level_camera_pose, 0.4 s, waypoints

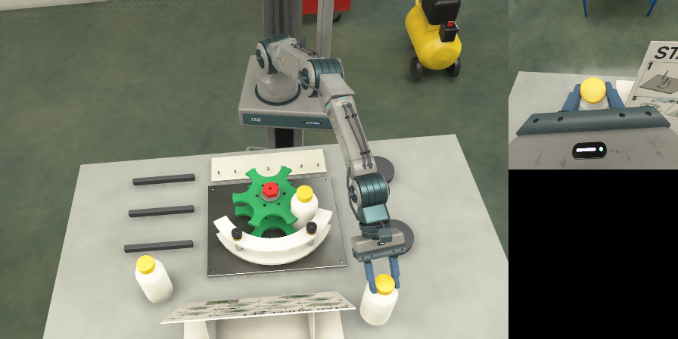R 230 1052 466, 14 71 -69, -98 0 -20, 44. Base. Camera 1259, -5 79 61, 100 7 0
R558763366514571431402500480044 B500500500

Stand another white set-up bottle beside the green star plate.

R547737376504571429400500494034
